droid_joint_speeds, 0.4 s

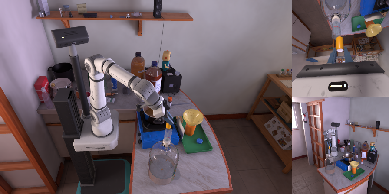R joints 49 0 89 27 65 -51, 461 -323 1384, 59 -5 -80, 8 100 0, 22. Torso joints 553. Base. Camera 275 -935 2037, 8 77 -63, 100 -7 4

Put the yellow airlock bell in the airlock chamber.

[0.03, 0.05, 0.04, 0.03, -0.06, -0.07, 0.99, 0.000, 0.000, 0.000, 0.000]
